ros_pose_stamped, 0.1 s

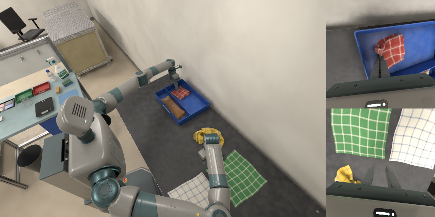R 592 -163 111, 0 0 -100, -98 -18 0, 38. L 702 584 32, 5 -30 -95, 15 -94 31, 3. Base. Camera 320 -497 1150, 12 63 -77, 93 -35 -13
right_pose: {position: {x: 0.5924, y: -0.1627, z: 0.1109}, orientation: {x: 0.767, y: -0.642, z: 0.000, w: 0.002}}
right_gripper: {position: 0.0382}
left_pose: {position: {x: 0.7024, y: 0.5839, z: 0.0316}, orientation: {x: 0.985, y: 0.080, z: 0.012, w: 0.155}}
left_gripper: {position: 0.0027}
base: {forward: 0.0000, left: 0.0000, turn_left: 0.000}

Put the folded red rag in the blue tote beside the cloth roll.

right_pose: {position: {x: 0.5926, y: -0.1628, z: 0.1108}, orientation: {x: 0.767, y: -0.642, z: 0.000, w: 0.002}}
left_pose: {position: {x: 0.7008, y: 0.5869, z: 0.0339}, orientation: {x: 0.988, y: 0.041, z: 0.006, w: 0.146}}
left_gripper: {position: 0.0000}
base: {forward: 0.0000, left: 0.0001, turn_left: 0.001}
